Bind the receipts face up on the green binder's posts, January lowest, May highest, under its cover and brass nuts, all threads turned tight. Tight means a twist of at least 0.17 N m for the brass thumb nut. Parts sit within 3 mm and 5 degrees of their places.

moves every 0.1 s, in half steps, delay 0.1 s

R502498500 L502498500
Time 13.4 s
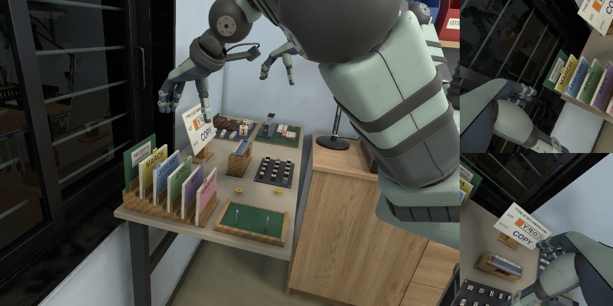C524 R540533477501600500419501559081t513490603i518589604m503590605r489590602e625485471 L483540395500600500581500441081t513510603i518411604m503411605r489410602e521493317

R502494500 L502494498
R504482498e498484500 L502482498e498484502
R504466498e498466502 L504466498e498466502
R504454498e498456500 L504452500e500454504
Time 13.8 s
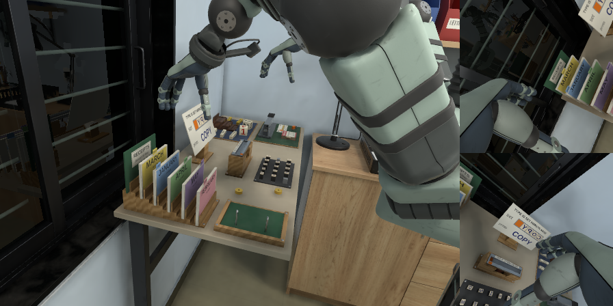C524 R539531477501600500419501559081t513490603i518589604m503590605r489590602e625484470 L482537395500600500581500441081t513510603i518411604m503411605r489410602e522492317

R504446500e496454496 L504444500e502452504
R502448500e496456496 L502448500e502454504
R502456500e496460500 L502456498e500458502
R502460500e496462502 L502460498e498460502
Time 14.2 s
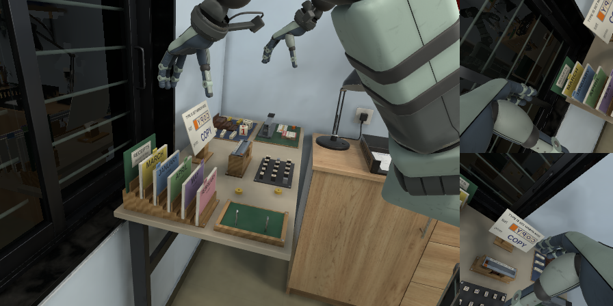C524 R540520477501600500419501559081t513490603i518589604m503590605r489590602e625474470 L483526395500600500581500441081t513510603i518411604m503411605r489410602e522482317

R502460500e498460502 L502460500e498460502
R502460498e498460500 L502460500e498460504
R504462498e498462502 L504464498e496462502
R504474498e498468506 L504474498e494468500
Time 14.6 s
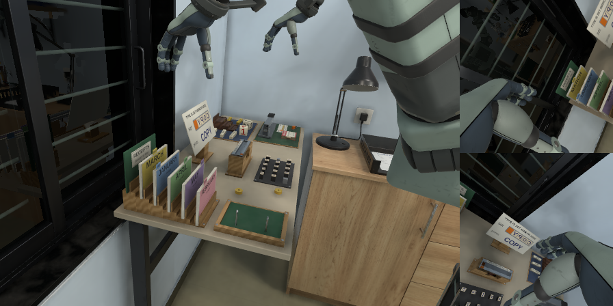C524 R539511477501600500419501559081t513490603i518589604m503590605r489590602e625465470 L483518395500600500581500441081t513510603i518411604m503411605r489410602e522473317

hold
hold
hold
hold
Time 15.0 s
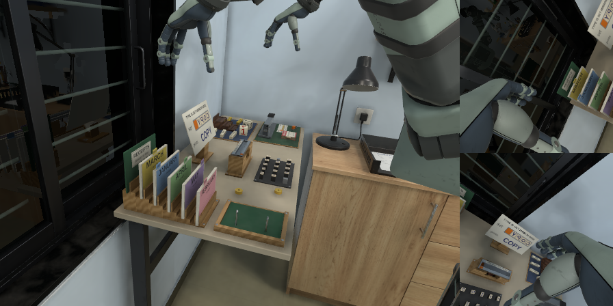C524 R540510477501600500419501559081t513490603i518589604m503590605r489590602e625461471 L483516395500600500581500441081t513510603i518411604m503411605r489410602e521469317

hold
B500500502
B498498509
B496495519
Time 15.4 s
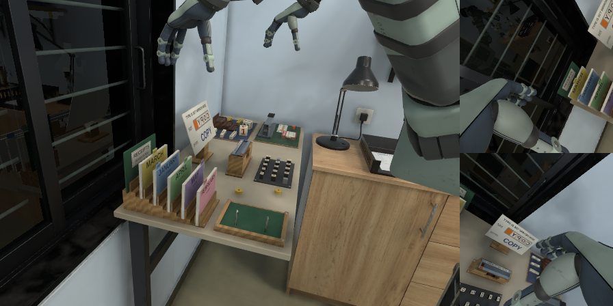C524 R539509477501600500419501559081t513490603i518589604m503590605r489590602e625461471 L483516395500600500581500442081t513510603i518411604m503411605r489410602e522469317

B494491531
B492488542
B490485553
B488483561
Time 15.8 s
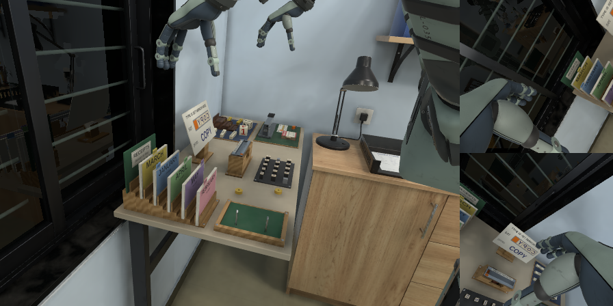C524 R533509470501600500413501550081t513490603i518589604m503590605r489590602e620461472 L485516382500600500587500451081t513510603i518411604m503411605r489410602e531469310

B488482567
R502500500 B487480573
B486479577
R502500502 B486478578
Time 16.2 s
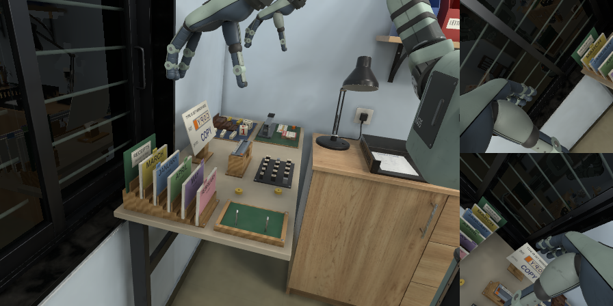C524 R524509454501600500405501531081t513490603i518589604m503590605r489590602e609461474 L495516358500600500595500470081t513510603i518411604m503411605r489410602e553469297

L504498502 B486478578
B486479577
B487480573
B488482567
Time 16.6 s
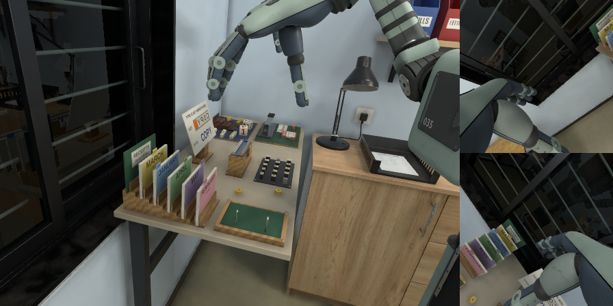C524 R518509434501600500400501508081t513490603i518589604m503590605r489590602e595461474 L512516335500600500600500493081t513510603i518411604m503411605r489410602e583469289

B489484560
B490486553
B492488543
B494491532
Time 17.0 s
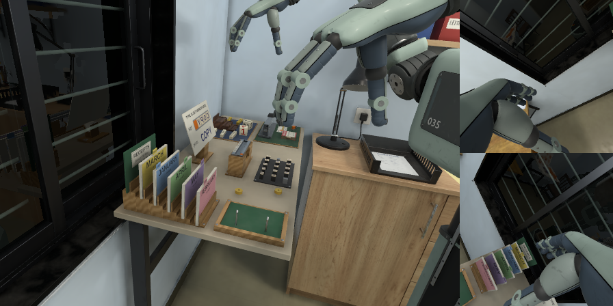C524 R516509419501600500400501491081t513490603i518589604m503590605r489590602e585461471 L528516320500600500599500510081t513510603i518411604m503411605r489410602e606469287

B496495520
B498498509
hold
hold
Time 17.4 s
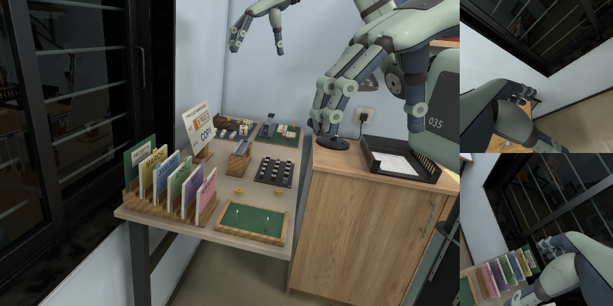C524 R516509414501600500401501485081t513490603i518589604m503590605r489590602e581461469 L533516316500600500599500515081t513510603i518411604m503411605r489410602e615469288

hold
hold
hold
R494510506500502502500t500503501i500497501m500497500r500497500
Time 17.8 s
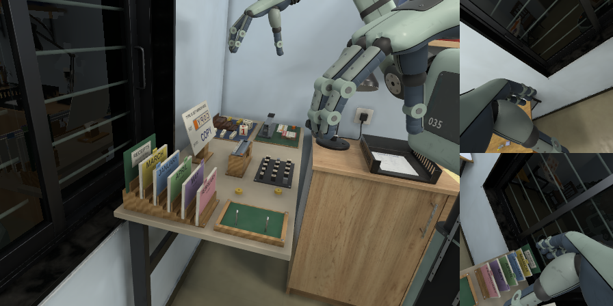C524 R516509414501600500401501486081t513490603i518589604m503590605r489590602e581461470 L533516316500600500599500515081t513510603i518411604m503411605r489410602e615469288

R481526509500504504500t500506501i500494501m500493500r500493500
R463546514500508506500t500509501i500491501m500491500r500491500
R451562519500512508500t500510500i500490500m500490500r500490500
R443574525500514508500t500511500i500490500m500489500r500490500
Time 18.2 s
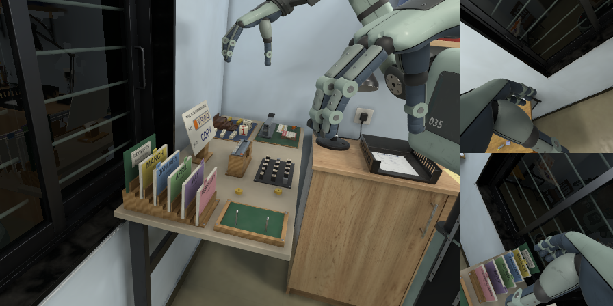C524 R510517416497600500401497490071t513497605i518581606m503582605r490582602e578463470 L533516316500600500599500515081t513510603i518411604m503411605r489410602e615469288

R441576525499514510500t500511500i500490500m500489500r500489500
R441576525501516510500t500511500i500490500m500489500r500489500
R441576525501516510500t500511500i500489500m500489500r500489500
R439576525499514512500t500511500i500489500m500489500r500489500
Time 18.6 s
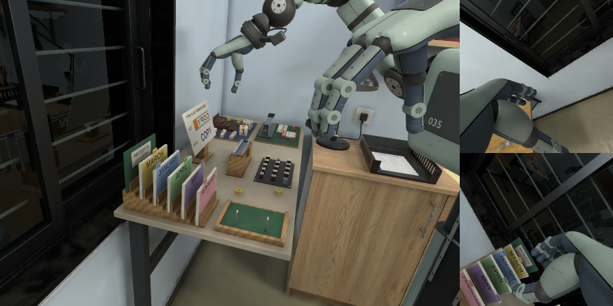C524 R496533422491600502400491501045t513511605i518568606m503568605r490568602e570470469 L533516316500600500599500515081t513510603i518411604m503411605r489410602e615469288

R439578525499514512500t500510500i500489500m500489500r500489500e455552488
R439578525499516510500t500508500i500494500m500495500r500495500e455554484
R439578525499516510500t500503500i500496500m500495500r500496500
R439578525501514510500t500500499m500499500
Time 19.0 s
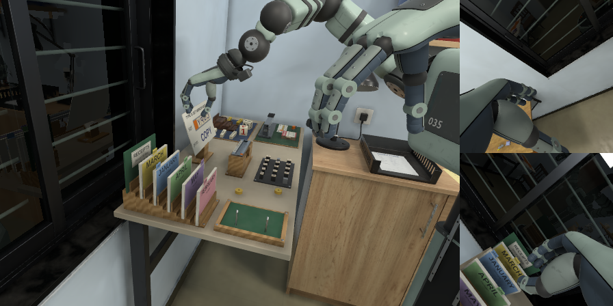C524 R482550427484599503402484513023t513522605i518556606m503557605r490557602e561480466 L533516316500600500599500515081t513510603i518411604m503411605r489410602e615469288

R441576525501514510500t500506498i500495498m500497499
R445572523499514510500t500501500i500499500m500499500
R451564521499512510500t500501500i500499500m500499500
R463548516500510508500t501507498i500496499m500497499
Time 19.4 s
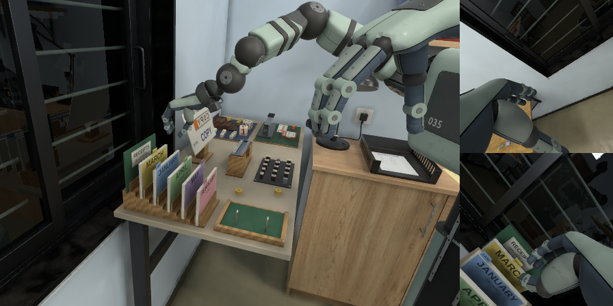C524 R469567432478597506405477522017t513524604i518553605m503555605r490555602e553492461 L533516316500600500599500515081t513510603i518411604m503411605r489410602e615469287

R477532511500506506500t500500501i500501500m500501500
R490514505m500501500
hold
Rt500499500
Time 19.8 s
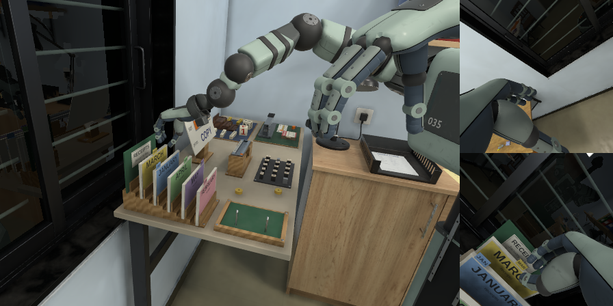C524 R464573434475597507407474526017t513525605i518554605m503555605r490555602e550498457 L533516316500600500599500515081t513510603i518411604m503411605r489410602e615469287

hold
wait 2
R504498502
hold
hold
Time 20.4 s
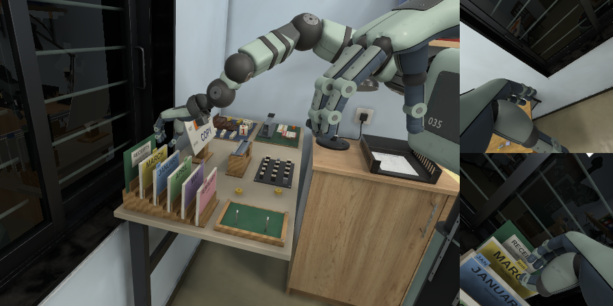C524 R464573434475597507407474526018t513524604i518555605m503555605r490555602e550498457 L533516316500600500599500515081t513510603i518411604m503411605r489410602e615469287

hold
R504514502
R506532502500502500500
R506544502
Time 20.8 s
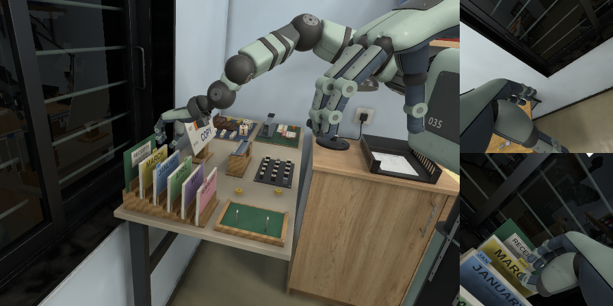C524 R464575434475597507407474526018t513524604i518555605m503555605r490555602e550499457 L533516316500600500599500515081t513510603i518411604m503411605r489410602e615469287

R506546502
R506544502
R504536500
R504530500
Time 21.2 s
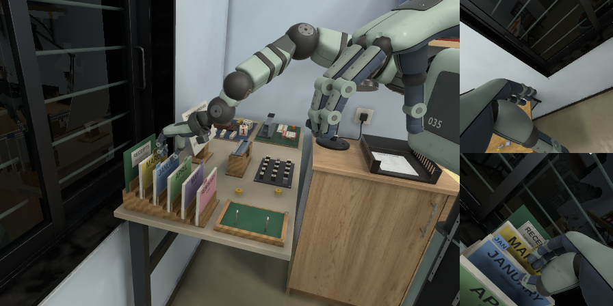C524 R465585435475597507407474527018t513524604i518555605m503555605r490555602e549504456 L533516316500600500599500515081t513510603i518411604m503411605r489410602e615469287

R504524500
R502514500
R502504502
hold
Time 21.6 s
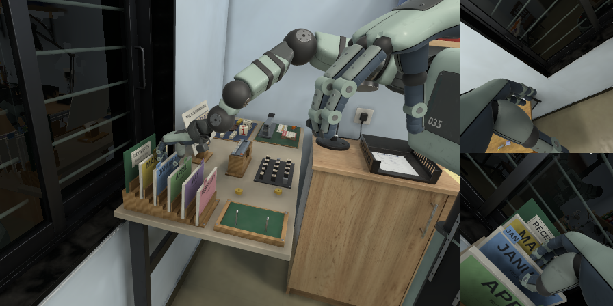C524 R465589434475597507407474527018t513524604i518555605m503555605r490555602e548508455 L533516316500600500599500515081t513510603i518411604m503411605r489410602e615469287

Rt500501500i500499500m500499500r500498500
Rt500505500i500495500m500496500r500495500
Rr500495500
Rt500504500i500495500m500496500r500494500
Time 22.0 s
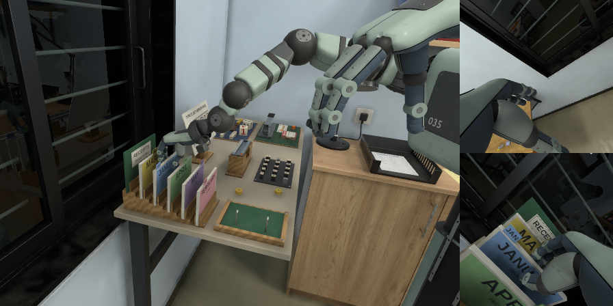C524 R465589434475597507407474527013t513527604i518552605m503552605r490552602e548508455 L533516316500600500599500515081t513510603i518411604m503411605r489410602e615469287

Rt500504500i500495500m500496500r500494500
Rt500504500i500495500m500496500r500494500
Rt500499500i500495500m500495500r500499499
Ri500498500m500495500r500500499
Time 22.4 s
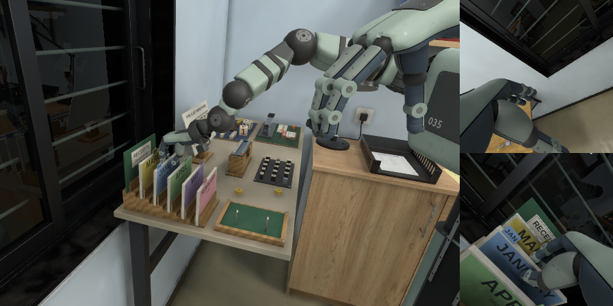C524 R465589434475597507407474527005t513529605i518547606m503548605r489547603e548508455 L533516316500600500599500515081t513510603i518411604m503411605r489410602e615469287

Rt500502499m500499500r500498499
Rt501510497i500495498m500500499r500499500
Rt501516495i499492497m500498498r500498499
Rt502519493i499489495m500496497r501497499
R502496500
R502482500
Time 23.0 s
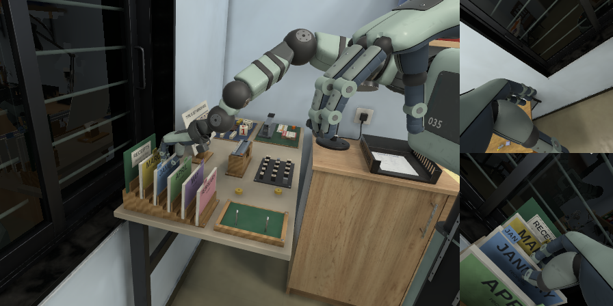C524 R465589434475597507407474526003t513531604i518545606m503547605r489547602e548508455 L533516316500600500599500515081t513510603i518411604m503411605r489410602e615469287

R502462500e502486504
R502434500e507470510
R504416500e510458509
R504408500e512452507
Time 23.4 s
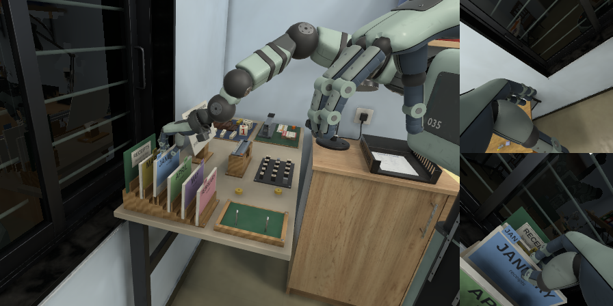C524 R465580434475597507407474526002t513531604i518545605m503546604r490546602e549504457 L533516316500600500599500515081t513510603i518411604m503411605r489410602e615469288

R504410500e514456505
R502408502
R504410502
R510414503496504498500
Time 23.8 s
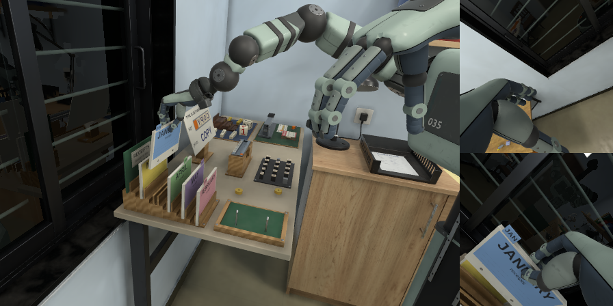C524 R465561434475597507407474527002t513531604i518545605m503546604r490546602e553493459 L533516316500600500599500515081t513510603i518411604m503411605r489410602e615469288

R518426503490508495500
R530456506482512491500
R540488510477516487500
R541512512473520485500
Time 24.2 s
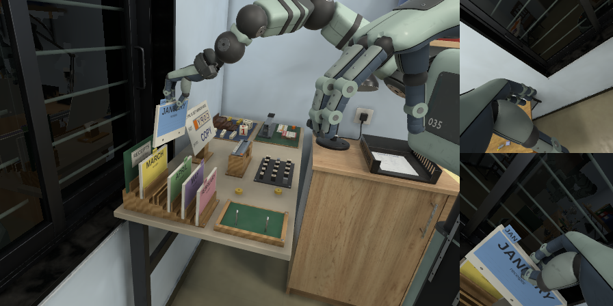C524 R470548435480598499408481535002t513531604i518545605m503546604r490546602e557485461 L533516316500600500599500515081t513510603i518411604m503411605r489410602e615469288

R543520512471520484500
R544522510471520484500
R544522510471520486500
R546522510473518487500
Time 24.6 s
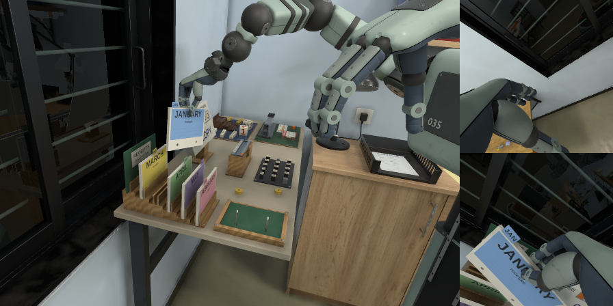C524 R479553436489597480414501551002t513531604i518545605m503546604r490546602e559486468 L533516316500600500599500515081t513510603i518411604m503411605r489410602e615469288

R546522510473518485500
R544522508471520484500
R544522508471520486500t501517494m501497500r500498499
R544524510473518487500e514528545
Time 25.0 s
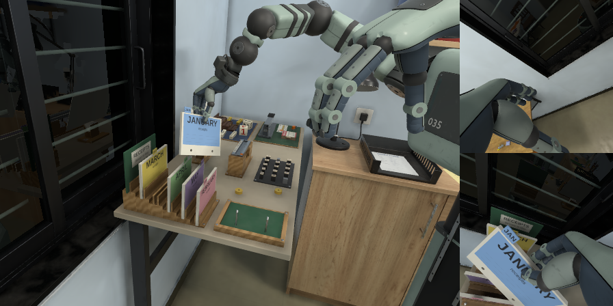C524 R488558438495592461423521560002t513531604i518545605m503546604r490546602e561489477 L533516316500600500599500515081t513510603i518411604m503411605r489410602e615469288

R546524510473518485500
R546522510473518485500
R546522508471520484500
R544524508471520486500
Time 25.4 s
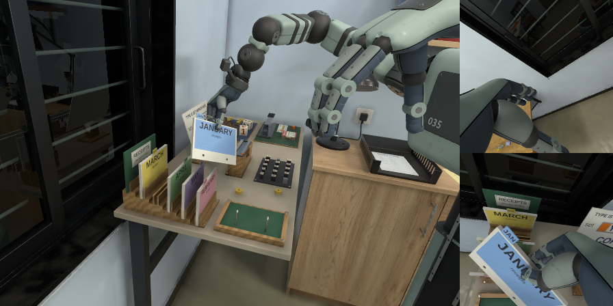C524 R497563439498583444435542564002t513531605i518545605m504546605r490545602e565494487 L533516316500600500599500515081t513510603i518411604m503411605r489410602e615469288

R546526508471518486500
R546528508473518487500
R546532508473520485500
R544534506471518484500
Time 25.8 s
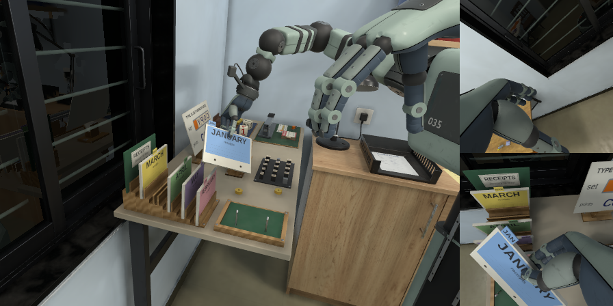C524 R507569440496569428450561561002t513531605i518545605m504546605r490545602e572501497 L533516316500600500599500515081t513510603i518411604m503411605r489410602e615469288

R544538504471518486500
R544542504473518487500
R544548502473520485500
R544556502471520484500
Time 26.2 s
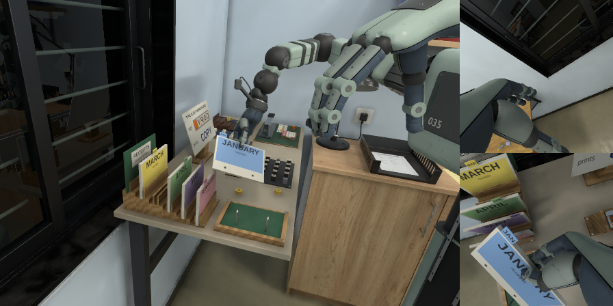C524 R516577441491553416466578552002t513531605i518545605m504546605r490545602e579509505 L533516316500600500599500515081t513510603i518411604m503411605r489410602e615469288

R544560500473518487500
R544564500473518487500
R546568498471520486500
R544568498471520486500
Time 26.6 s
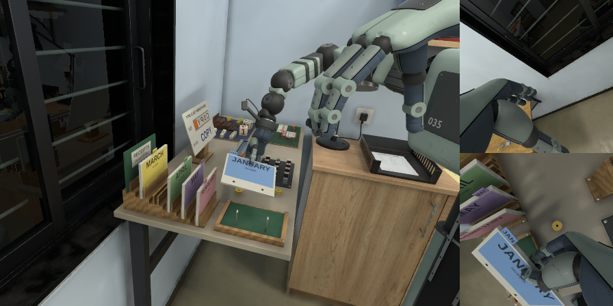C524 R524590441483536408482591538002t513531605i518545605m504546605r490545602e587516510 L533516316500600500599500515081t513510603i518411604m503411605r489410602e615469288

R542566498473518487500
R534552498479514489500
R526536497484510493500
R514518499492506498500 L502500498
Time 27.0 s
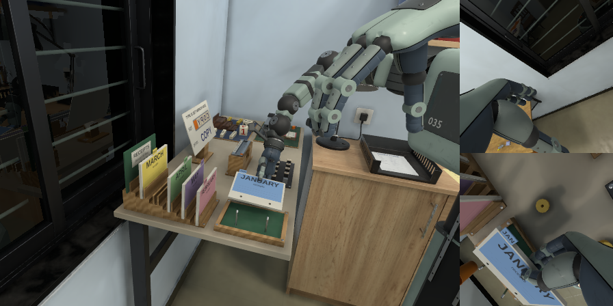C524 R532602440474521406494597523002t513531605i518545605m504546605r490545602e590522511 L533516316500600500599500515081t513510603i518411604m503411605r489410602e615469288

hold
hold
hold
hold
hold
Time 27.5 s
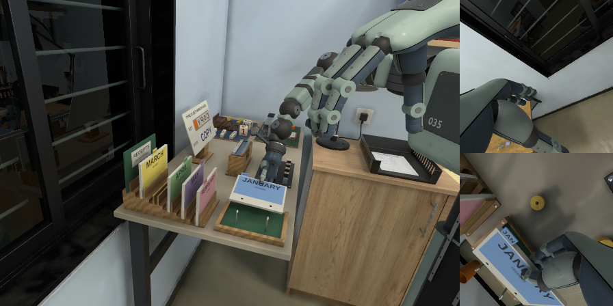C524 R533604440473519406496598521002t513531605i518545605m504546605r490545602e591523512 L533516316500600500599500515081t513510603i518411604m503411605r489410602e615469288

R500498496
Ri499490496m500497498
hold
hold
